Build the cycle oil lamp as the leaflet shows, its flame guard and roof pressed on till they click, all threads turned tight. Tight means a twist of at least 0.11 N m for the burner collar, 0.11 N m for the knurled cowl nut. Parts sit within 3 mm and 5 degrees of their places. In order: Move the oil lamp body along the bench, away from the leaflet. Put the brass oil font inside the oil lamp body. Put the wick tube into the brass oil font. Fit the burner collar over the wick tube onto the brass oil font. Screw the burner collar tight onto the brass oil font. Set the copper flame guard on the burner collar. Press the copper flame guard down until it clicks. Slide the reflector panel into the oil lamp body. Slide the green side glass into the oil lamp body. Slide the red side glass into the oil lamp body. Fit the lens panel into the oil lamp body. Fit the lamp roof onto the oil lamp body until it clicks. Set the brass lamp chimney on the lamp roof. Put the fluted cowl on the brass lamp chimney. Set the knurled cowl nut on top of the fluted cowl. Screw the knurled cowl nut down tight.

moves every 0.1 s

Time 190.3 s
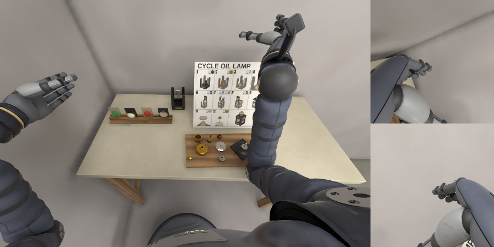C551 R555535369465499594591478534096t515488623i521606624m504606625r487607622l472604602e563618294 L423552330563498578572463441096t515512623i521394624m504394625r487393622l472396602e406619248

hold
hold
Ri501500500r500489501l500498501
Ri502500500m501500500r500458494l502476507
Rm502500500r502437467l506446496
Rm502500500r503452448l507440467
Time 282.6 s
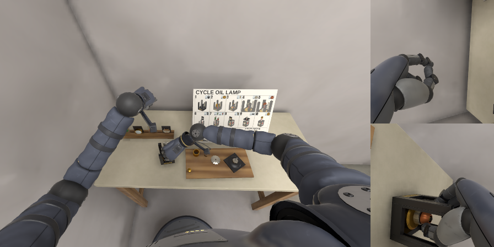C551 R477661333451577540442506418008t514531624i515564625m507544566r490541559l478541554e583601307 L451610365447575540440500420000t532422595i528391621m505460564r490462559l478463555e417609273

Rt500498500
hold
hold
R500496500
R500489500m500499500
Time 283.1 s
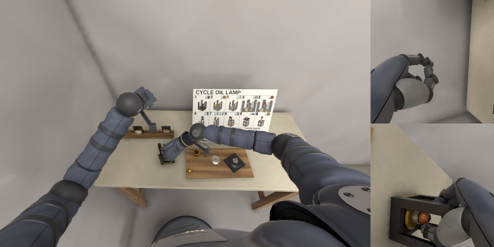C551 R477660333451577540442506418011t515529624i516565625m507544567r490542560l478541554e583600307 L451610365447575540440500420000t532422595i528391621m505460564r490462559l478463555e417609273

R500479500m500499500
R500471500t500499500m500499503r500500502l501499502
R500469500i499501500m500499504r500498503l501498503
R500470500t500498501m500499504r500498503l500499504
R499477500m500500502r500499503l500500502
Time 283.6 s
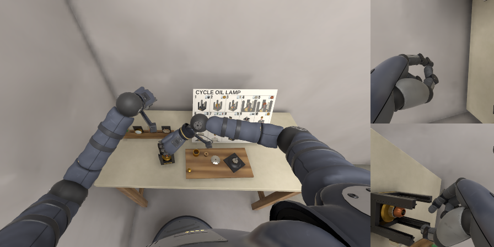C551 R477645333451577540442506418012t514528624i515566625m507542571r491540563l479539558e586595310 L451610365447575540440500420000t532422595i528391621m505460564r490462559l478463555e417609273

R499485500m500500502l500500502
R500493500r500500502
Rm500501502
hold
hold
Rt505502500i500504500m499500502
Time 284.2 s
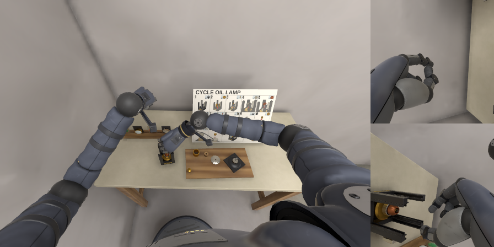C551 R477642333451577540442506418013t515527625i515567625m507543573r491540566l479539559e586593311 L451610365447575540440500420000t532422595i528391621m505460564r490462559l478463555e417609273

Rt529515497i499522500m499499514r500499505l500500501
Rt547533484i501550492m497528546r498509534l500500514
Rt544550468i506563478m497581544r494551554l492522540
Rt518556458i510546476m497601513r493595530l481565536
Rt493545464i509523482m501573485r494592494l479576511
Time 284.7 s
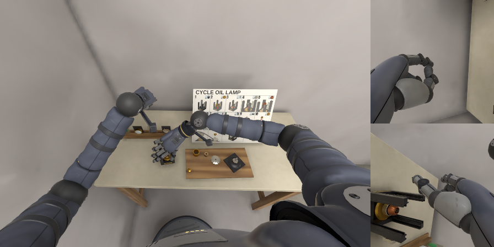C551 R477642333451577540442506418032t570588586i522636605m502633619r484613619l465583605e586593311 L451610365447575540440500420000t532422595i528391621m505460564r490462559l478463555e417609273

Rt490523481i506508492r498552477l489557485
Rt494506496i503502499m502506495l498522485
Rt497496506i503494506m500477513r500494505l501505495
Rt492488514i502481515m500420511r503446522l503478513
Rt483483516i503480515m501399471r506404497l512435510
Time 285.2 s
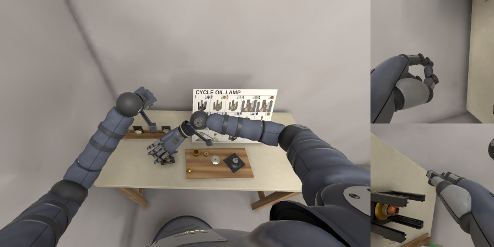C551 R477642333451577540442506418000t555593587i528627612m504587625r484605620l462604599e586593311 L451610365447575540440500420000t532422595i528391621m505460564r490462559l478463555e417609273

Rt477484511i501479513m501428444r507412454l517422475
Rt482489505m501475452r506455442l513448452
Rt491497499i500492504l508484463
Rt497497500i500497501m500500493l503500488
Rt499498501m500501495r500501495l501501495
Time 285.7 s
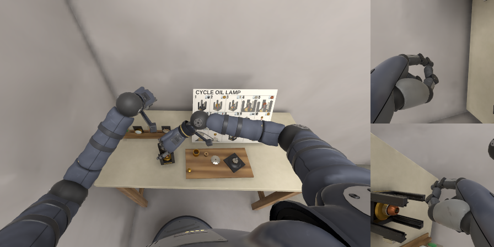C551 R477642333451577540442505418000t533580593i529610622m505539567r490536562l478536558e586593311 L451610365447575540440500420000t532422595i528391621m505460564r490462559l478463555e417609273

R502500500499501500500r500502497l500502497 L499501497500499500500
R505500502496504499500r500500498 L497502492499498501500
R510501504491507498500t500499500r500500499l500500499e506495501 L495503484497497501500
R516501506487511497500 L493506473494496501500
R521502508483515497500 L496509465488497500500
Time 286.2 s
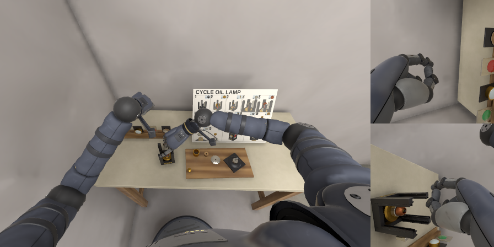C551 R483642335458585534432495427000t533578594i529610621m505540564r490537559l478538555e589591310 L448612356444576532444494418000t532422595i528391621m505460564r490462559l478463555e415611270

R525503509480517497500 L505511461480498497500
R527505510478517498500 L513514461475500494500
R528506511478517499500 L517517464473503491500e503496506
R528508511478517501500 L514520468475508487500e496499498
R527510510479517502500 L507524473481512482500e494509484
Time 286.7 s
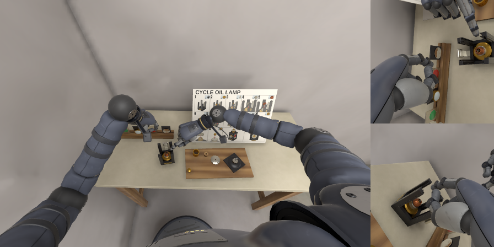C551 R498647340467594507413472460000t533578594i529610621m505540564r490537559l478538555e596591305 L455623335460592499434470431000t532422595i528391621m505460564r490462559l478463555e416612270

R522514508481516503500 L500528479488515478500
R512518506484514503500 L493528487496516476500
R501521503489510502500 L489528493502516475500
R489521500495505501500 L487528497505515475500
R483520497 L486528500506515476500
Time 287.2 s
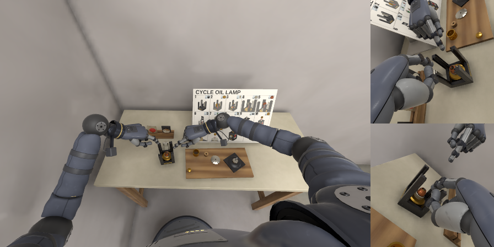C551 R499657341463593493409462484000t533578594i529610621m505540564r490537559l478538555e596597302 L452638330504600503410505456000t532422595i528391621m505460564r490462559l478463555e409619252

R484516497 L485528501507516476500e500507480
R488513498 L488529501507514478500
R491510498 L496529502506510483500
R494506498 L503528502504506490500
R497502499 L508527503502503495500
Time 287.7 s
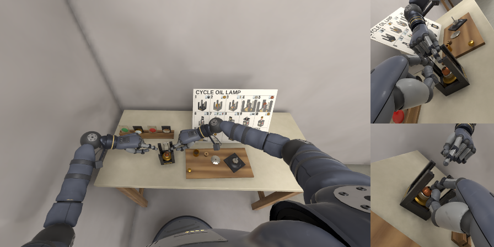C551 R494663340463593494409463484000t533578594i529610621m505540564r490537559l478538555e590601302 L451654331536593509410537476000t532422595i528391621m505460564r490462559l478463555e412623246

L511523503
L511517502
L510513502
L509510502
L507506501
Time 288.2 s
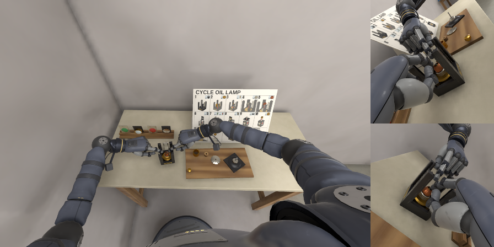C551 R494663340463593494409463484000t533578594i529610621m505540564r490537559l478538555e590601302 L456662333537593509410538477000t532422595i528391621m505460564r490462559l478463555e416624248

hold
L500500500
hold
hold
R499502501 L501502501500501500500
R498504501500499500500 L503504501
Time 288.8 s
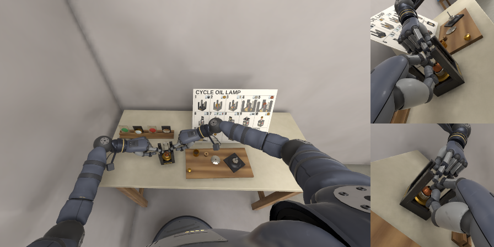C551 R494663341463593494409463484000t533578594i529610621m505540564r490537559l478538555e589602302 L457663333537593509410538477000t532422595i528391621m505460564r490462559l478463555e417624249

R497505500 L503505501
R497506500 L502506500500500501500
R498506500 L502505500
R499505499e498499502 L502505500
R499505499 L501505500
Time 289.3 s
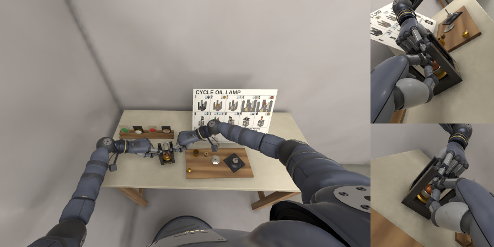C551 R493666341463593494409462483000t533578594i529611621m505540564r490537559l478538555e587603303 L458666333536593509410537478000t532422595i529390621m505460564r490462559l478463555e418624249

R500506500 L501505500
R499505499 L502505500
Ri500498501
Ri500497501
hold
Ri500496501
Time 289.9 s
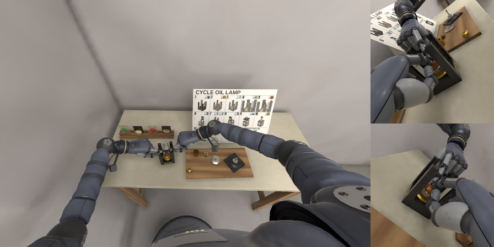C551 R492666341462592493409461483000t533578594i529611621m505540564r490537559l478538555e587603303 L458667333537592509410538478000t532422595i529390621m505460564r490462559l478463555e418624250

R499506499500500498500 L502505500i501501501
R499508499i499496502 L503507500
R499509499 L503508501
R498510499 L504510500
R498510499i499495502
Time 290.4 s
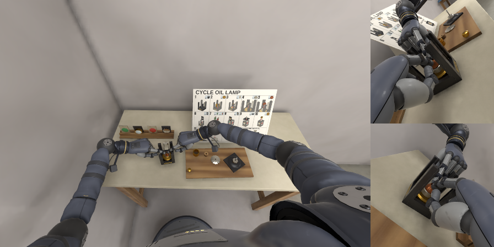C551 R492667341461592493410460484000t533578594i529612621m505540564r490537559l478538555e586604303 L458667334538592510411540478000t532422595i529389621m505460564r490462559l478463555e419624251

hold
Ri499494502
hold
Ri499494503
R499507499 L504506500
R499505499i499493503 L503504500i500502500
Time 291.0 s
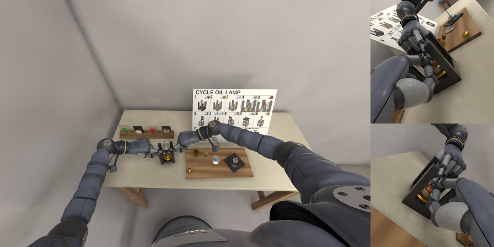C551 R492667341460591493410459484000t533578594i529611621m505540564r490537559l478538555e586604303 L458667334539592510411540478000t532422595i529389621m505460564r490462559l478463555e419624250

R500503499i500494502 L502502500
R500501499 L501501500i500502500
R501500500i500494502 L500500500i500502501
R500499500i500496501 L499498500i500503501
R500497500 L499496500
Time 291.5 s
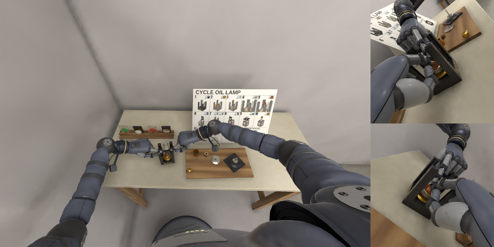C551 R493666340462592493409462484000t533578594i529607623m505540564r490537559l478538555e587603302 L458666333537593509410538478000t532422595i529391621m505460564r490462559l478463555e418624249

R501495500i500499501 L499494500i500500501
R502492500i500502500 L498493499i500498500
R503491501i500504499 L498492499
R503491501i500503498 L497491499i500499499
R504490500 L496489499
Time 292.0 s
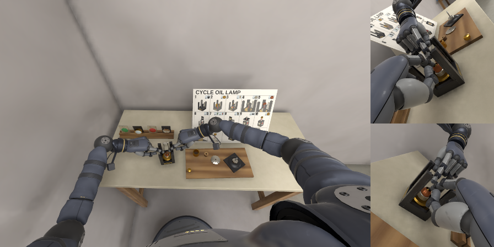C551 R494662341463593493409463483000t533578594i529609622m505540564r490537559l478538555e589601303 L457662333536593509410537478000t532422595i529391622m505460564r490462559l478463555e417624249

R507485501 L495483499
R511480502i500501500 L494477499
R516479503 L495473499
R520481504 L497472499
R516487503e513489499 L499479500
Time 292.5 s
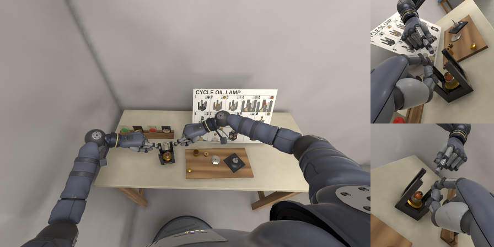C551 R501652342463593493409463483000t533578594i529610621m505540564r490537559l478538555e597595302 L454650332536593509410537478000t532422595i529390621m505460564r490462559l478463555e413622248

R510492501 L500487500
R504497501 L499494500
R501499501 L499498500
hold
hold
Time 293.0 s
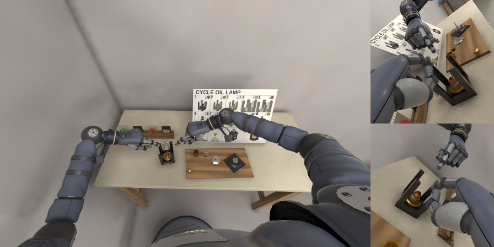C551 R504650342463593493409463483000t533578594i529610621m505540564r490537559l478538555e599593302 L454646332536593509410537477000t532422595i529390621m505460564r490462559l478463555e412622249

hold
Rt500494508i498499501
Rt497472524i493498501m500501503r500501501
Rt491442531i490497502m501501505r500500502l501500501
Rt487426520i491497502m501502508r500501505l501500502
Rt486439504i494497501r500501504l501501504
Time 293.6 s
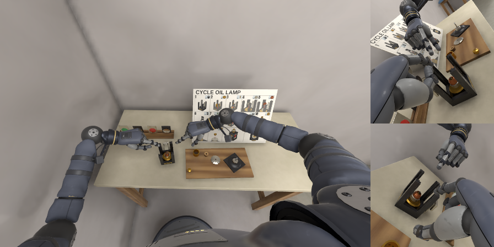C551 R504650342463593493409463483048t522511627i518607623m506541571r490538563l479537556e599593302 L454646332536593509410537478000t532422595i529390621m505460564r490462559l478463555e412622249

Rt490465496m500502505
Ri498499500r500501501
Rr500501501
Rr500501501l500501501
Rr500501501
Rr500501501
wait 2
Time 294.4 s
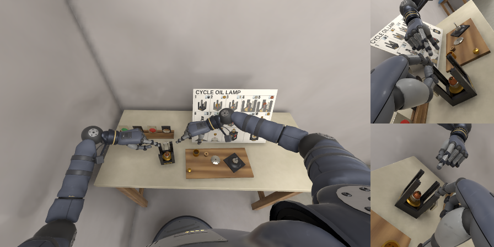C551 R504650342463593493409463483071t515488623i515605624m506543574r490540566l479539560e599593302 L454646332536593509410537478000t532422595i529390621m505460564r490462559l478463555e412622249

hold
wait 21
R498499502499503500500t500501500i500496501 L499498503501499501500
R496498504497507500500t500509501i500484502 L497495507503496503500
R492497508494514499500t500512501i500483501 L493491513505493505500
R488496512492519498500t500514501i500487501 L490488519506490508500
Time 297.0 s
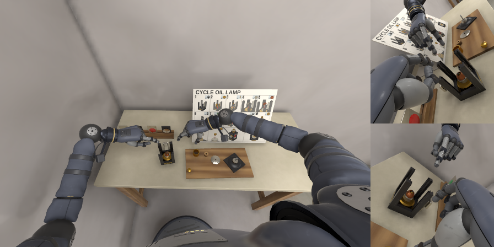C551 R501649345463593493407463500053t515499624i515589625m506543574r490540566l479539560e599593302 L452643337529594516410533472000t532422595i529390621m505460564r490462559l478463555e412622249

R486494514491523498500t500513500i500488500 L487484526509486511500
R485494515490525499500t500512500i500488500e499488509 L485482531510483514500
R485494515490525499500t500512500i500489500e497484513 L484482533510482515500
R485495515490524499500t500511500i500488500e495478518 L485483534510483515500
R487496513491522501500t500510500i500488500 L487485530509484514500
